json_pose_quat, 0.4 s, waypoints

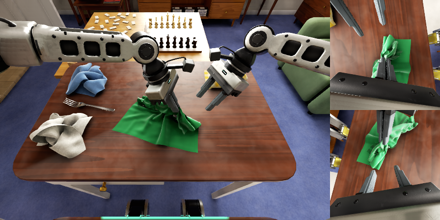R 420 -129 882, -21 49 -85, 93 36 -2, 49. L 399 -33 874, -15 -40 -90, -94 34 0, 2. Base. Head 0 54. Camera 113 0 1259, 58 0 -81, 0 -100 0
{"right": {"position": [0.420, -0.129, 0.882], "rotation": [0.233, -0.544, -0.792, -0.149], "gripper": 0.049}, "left": {"position": [0.399, -0.033, 0.874], "rotation": [0.180, 0.561, -0.799, 0.125], "gripper": 0.002}, "base": [0.000, 0.000, 0.000], "head": [0.000, 0.950]}

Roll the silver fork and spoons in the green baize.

{"right": {"position": [0.417, -0.126, 0.883], "rotation": [0.266, -0.624, -0.725, -0.120], "gripper": 0.012}, "left": {"rotation": [0.177, 0.562, -0.799, 0.123], "gripper": 0.003}, "head": [0.002, 0.952]}
